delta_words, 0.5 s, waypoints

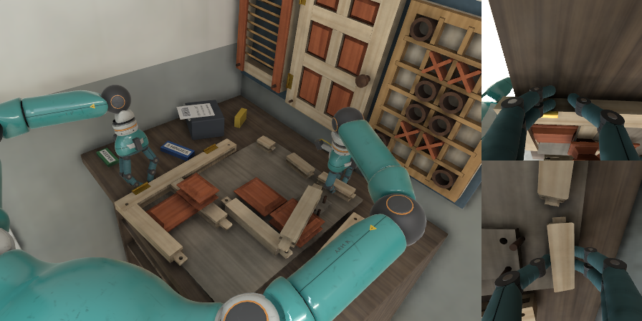R 316 709 749, 13 98 11, 65 -17 74, 26, tips 0 -21 145, 12 22 146, -12 22 146. L -226 710 735, 24 94 -24, 70 0 72, 18, tips 0 18 146, 12 -17 147, -12 -17 146. Base. Camera 742, 4 65 76, 100 -6 0

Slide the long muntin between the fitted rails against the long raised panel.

R left 10 up 56 near 7 close 15t500525489i500479492m500480493 Lt500500500i500500500m500500500 B500500500
